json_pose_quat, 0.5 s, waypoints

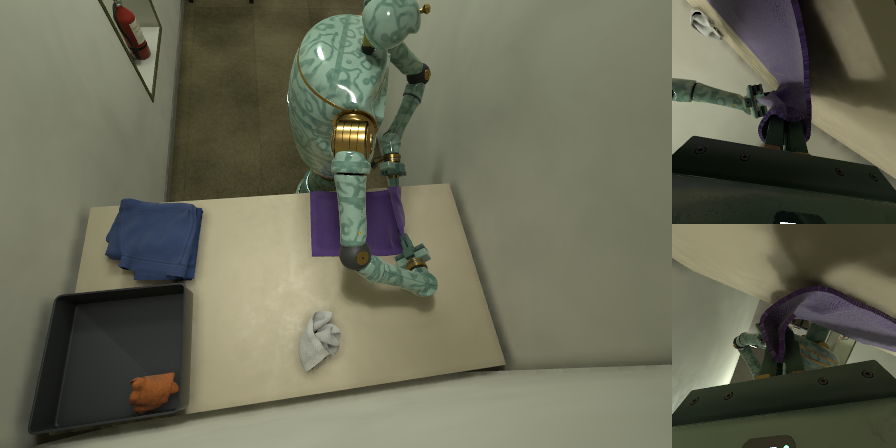R 314 -312 67, -25 90 -35, -72 -41 -55, 6. L 267 -132 70, 25 -90 -35, 73 41 -54, 4. Base. Camera 20 -831 1186, 3 43 -90, 99 14 10
{"right": {"position": [0.314, -0.312, 0.067], "rotation": [0.469, -0.775, 0.269, 0.326], "gripper": 0.006}, "left": {"position": [0.267, -0.132, 0.070], "rotation": [0.328, 0.277, 0.774, -0.466], "gripper": 0.004}, "base": [0.000, 0.000, 0.000]}

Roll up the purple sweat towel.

{"right": {"position": [0.307, -0.315, 0.087], "rotation": [0.537, -0.796, 0.125, 0.249], "gripper": 0.003}, "left": {"position": [0.259, -0.134, 0.088], "rotation": [0.391, 0.351, 0.724, -0.447], "gripper": 0.002}}
